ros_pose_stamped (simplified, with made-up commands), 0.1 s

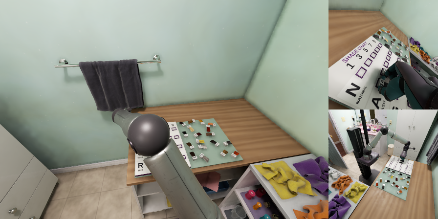R 530 210 39, 1 0 -100, 7 -100 0, 7, tips 14 32 123, 15 63 124, 6 45 63, -10 43 56, -21 42 51. Base. Camera 25 148 639, 79 -6 -60, -7 -100 0
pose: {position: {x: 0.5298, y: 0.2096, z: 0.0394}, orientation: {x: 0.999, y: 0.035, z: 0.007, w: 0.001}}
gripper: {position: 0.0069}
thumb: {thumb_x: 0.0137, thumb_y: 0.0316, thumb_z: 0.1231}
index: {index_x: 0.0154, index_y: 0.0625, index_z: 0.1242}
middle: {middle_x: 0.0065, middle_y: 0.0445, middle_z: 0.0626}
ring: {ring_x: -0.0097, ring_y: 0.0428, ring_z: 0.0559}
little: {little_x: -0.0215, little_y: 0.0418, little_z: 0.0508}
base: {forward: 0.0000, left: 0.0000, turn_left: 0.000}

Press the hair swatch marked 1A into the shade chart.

pose: {position: {x: 0.5291, y: 0.2087, z: 0.0397}, orientation: {x: 0.999, y: 0.036, z: 0.000, w: 0.002}}
gripper: {position: 0.0000}
thumb: {thumb_x: 0.0137, thumb_y: 0.0306, thumb_z: 0.1231}
index: {index_x: 0.0154, index_y: 0.0636, index_z: 0.1242}
middle: {middle_x: 0.0065, middle_y: 0.0446, middle_z: 0.0625}
ring: {ring_x: -0.0098, ring_y: 0.0430, ring_z: 0.0557}
little: {little_x: -0.0211, little_y: 0.0418, little_z: 0.0507}
